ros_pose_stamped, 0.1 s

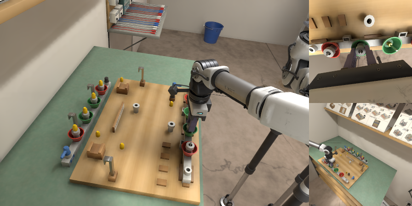R 540 51 97, 0 0 -100, 14 -99 0, 27. Base. Camera 638 628 652, 5 -77 -64, -99 -14 9
pose: {position: {x: 0.5396, y: 0.0514, z: 0.0973}, orientation: {x: -0.997, y: -0.072, z: 0.001, w: 0.001}}
gripper: {position: 0.0267}
base: {forward: 0.0000, left: 0.0000, turn_left: 0.000}

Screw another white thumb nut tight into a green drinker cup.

pose: {position: {x: 0.5394, y: 0.0517, z: 0.0975}, orientation: {x: -0.985, y: 0.173, z: 0.000, w: -0.003}}
gripper: {position: 0.0181}
